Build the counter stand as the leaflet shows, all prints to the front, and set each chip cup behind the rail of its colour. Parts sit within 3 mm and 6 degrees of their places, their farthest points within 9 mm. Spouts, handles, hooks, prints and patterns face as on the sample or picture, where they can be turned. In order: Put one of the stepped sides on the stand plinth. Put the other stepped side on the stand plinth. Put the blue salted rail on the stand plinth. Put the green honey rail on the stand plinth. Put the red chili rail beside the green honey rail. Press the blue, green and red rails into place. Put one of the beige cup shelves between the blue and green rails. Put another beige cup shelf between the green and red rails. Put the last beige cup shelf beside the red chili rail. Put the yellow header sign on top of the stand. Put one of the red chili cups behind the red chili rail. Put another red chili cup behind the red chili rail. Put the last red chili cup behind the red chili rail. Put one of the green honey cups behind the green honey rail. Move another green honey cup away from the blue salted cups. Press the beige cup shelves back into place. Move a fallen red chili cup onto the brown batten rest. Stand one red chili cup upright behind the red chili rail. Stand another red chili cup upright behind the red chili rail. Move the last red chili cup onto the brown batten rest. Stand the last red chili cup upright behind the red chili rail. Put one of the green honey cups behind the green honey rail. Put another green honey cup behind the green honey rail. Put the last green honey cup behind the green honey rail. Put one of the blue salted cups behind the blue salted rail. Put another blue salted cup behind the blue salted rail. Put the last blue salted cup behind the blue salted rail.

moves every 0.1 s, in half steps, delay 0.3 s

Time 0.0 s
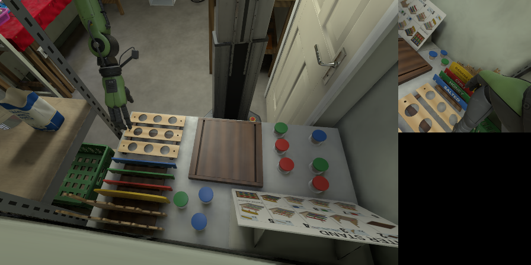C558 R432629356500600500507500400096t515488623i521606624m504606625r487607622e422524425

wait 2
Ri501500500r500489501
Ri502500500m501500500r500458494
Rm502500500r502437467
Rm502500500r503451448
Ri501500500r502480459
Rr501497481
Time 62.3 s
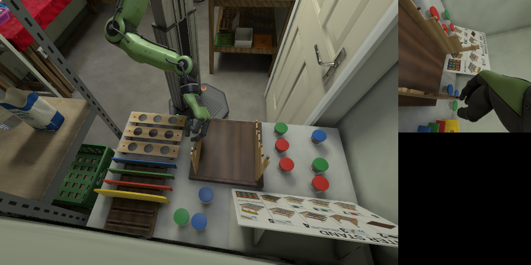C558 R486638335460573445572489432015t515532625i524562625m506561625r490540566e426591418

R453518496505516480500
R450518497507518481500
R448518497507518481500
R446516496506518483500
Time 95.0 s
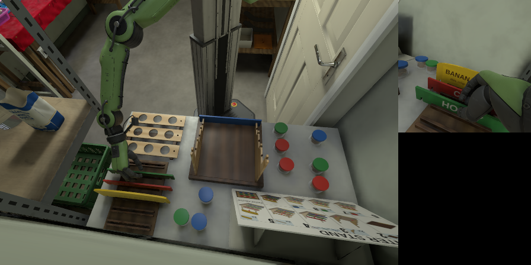C558 R435667315531593483487487402015t515532625i524562625m506561626r490540566e440579398

R502504500501500508500
R502504500501500508500
R502504500501502508500
R502504500
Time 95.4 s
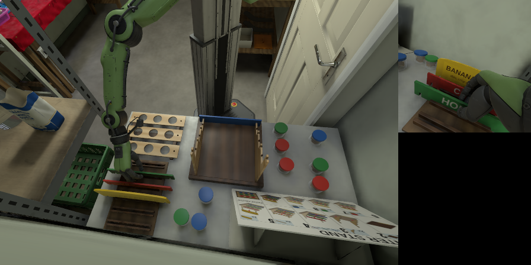C558 R435669315524596484487487402015t515532625i524562625m506561626r490540566e440578399

R502502500500500504500
R500500500500500502500
hold
hold
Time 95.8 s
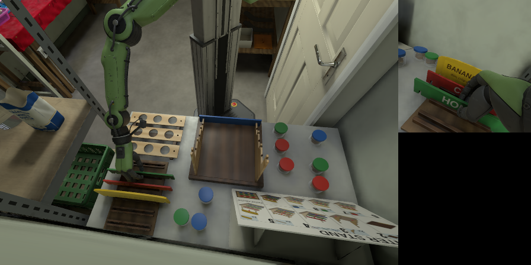C558 R435670315520597484487487402015t515532625i524562625m506561626r490540566e439578399

R502500500t500505500i500496500m500495500
Rt500506500i500495500m500494500
Rt500506500i500494500m500494500
Rt500506500i500494500m500494500
Rt500501500i500494500m500494500
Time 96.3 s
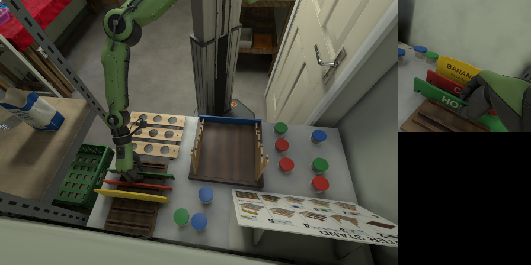C558 R435670315520597484487487402008t515535625i524559626m506557626r490540566e439578399

Rt500505498i499498499m500497498
Rt501513495i498496497m499496496r500500498
Rt502520493i498495497m499494496r500500497
Rt502519493i498493497m499492496r500500497
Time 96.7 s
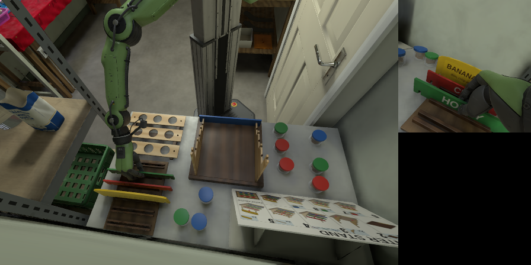C558 R435669315520597484487487402003t515536625i524554626m507553626r490540566e439578399

Ri498492497r500500497
Rr500500497
Rr500500497
hold
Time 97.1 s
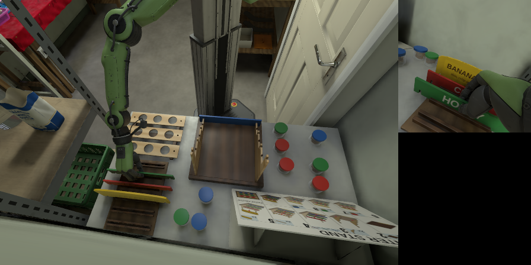C558 R435670315520597484487487402001t515539624i523555625m506555626r490540562e439578399

Rr500497499
hold
hold
hold
hold
